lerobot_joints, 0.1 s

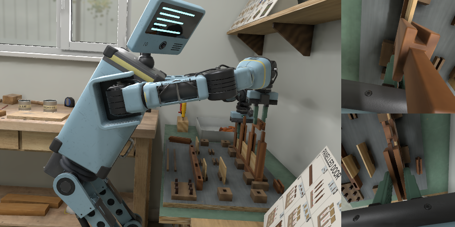R joints 132 16 -90 68 101 -98 -37, 590 -86 262, 0 0 -100, 100 1 0, 21. L joints 122 32 -98 81 -86 85 -40, 588 192 127, 0 0 -100, -100 -1 0, 5. Torso joints 391. Base. Camera 226 -1318 504, 1 98 -18, 100 0 6
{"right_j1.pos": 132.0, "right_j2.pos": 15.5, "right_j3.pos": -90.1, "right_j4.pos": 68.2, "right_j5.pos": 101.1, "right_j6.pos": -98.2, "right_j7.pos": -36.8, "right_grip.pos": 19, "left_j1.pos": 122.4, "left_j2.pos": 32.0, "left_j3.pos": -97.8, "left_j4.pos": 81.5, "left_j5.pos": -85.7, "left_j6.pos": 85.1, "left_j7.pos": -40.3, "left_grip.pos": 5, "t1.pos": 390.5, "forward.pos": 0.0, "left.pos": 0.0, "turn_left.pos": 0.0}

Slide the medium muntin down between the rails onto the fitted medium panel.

{"right_j1.pos": 132.0, "right_j2.pos": 15.5, "right_j3.pos": -90.1, "right_j4.pos": 68.1, "right_j5.pos": 101.1, "right_j6.pos": -98.2, "right_j7.pos": -36.9, "right_grip.pos": 0, "left_j1.pos": 121.9, "left_j2.pos": 31.8, "left_j3.pos": -98.0, "left_j4.pos": 81.1, "left_j5.pos": -85.9, "left_j6.pos": 84.8, "left_j7.pos": -40.5, "left_grip.pos": 0, "t1.pos": 390.5, "forward.pos": -0.1, "left.pos": 0.0, "turn_left.pos": 0.0}
